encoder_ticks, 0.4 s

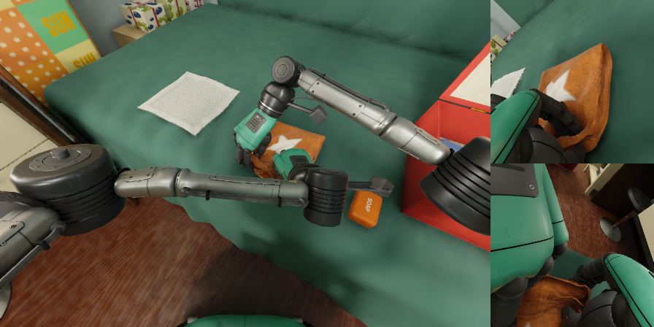R joints 94 21 -70 70 98 -87 -84, 589 -26 17, 5 -5 -100, -61 79 -7, 5, tips 15 41 121, 23 61 124, 6 61 124, -10 40 62, -21 39 56. L joints 94 6 -92 102 21 -97 95, 529 -116 18, 12 1 -99, -99 -4 -12, 9, tips 15 -37 123, 23 -62 125, 6 -60 123, -10 -40 65, -21 -39 58. Torso joints 21. Base. Head 0 27. Camera 294 0 435, 56 0 -83, 0 -100 0
3117,2290,1252,2850,3161,1054,1096,5,15,41,121,23,61,124,6,61,124,-10,40,62,-21,39,56,3114,2117,1004,3209,2286,949,3131,9,15,-37,123,23,-62,125,6,-60,123,-10,-40,65,-21,-39,58,21,0,0,2048,2047,2360

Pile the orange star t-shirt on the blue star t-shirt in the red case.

3116,2291,1252,2843,3161,1052,1090,0,19,65,110,21,46,119,6,48,118,-10,41,58,-21,40,52,3113,2116,1005,3200,2289,955,3126,0,19,-65,110,21,-46,119,5,-47,118,-10,-40,61,-21,-39,54,20,0,0,2048,2047,2360
